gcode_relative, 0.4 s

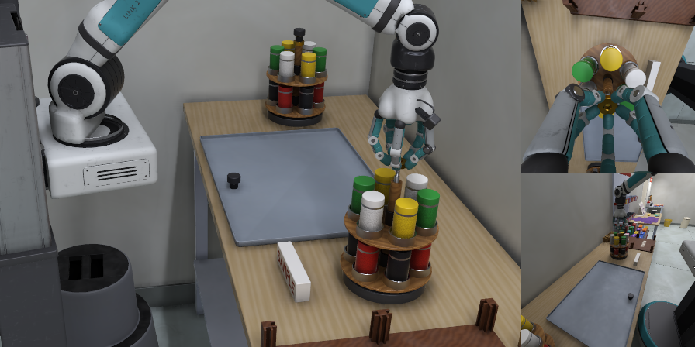R 582 -285 275, 0 0 -100, -50 87 0, 26, tips 0 -21 145, 20 -6 145, 12 16 145, -12 17 145, -20 -7 145. Base. Camera -131 -1327 873, 34 82 -46, 93 -37 3

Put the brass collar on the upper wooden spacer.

G91 G1 X-0.3 Y0.7 Z-9.7 A0.0 B0.0 C0.0 S10.8
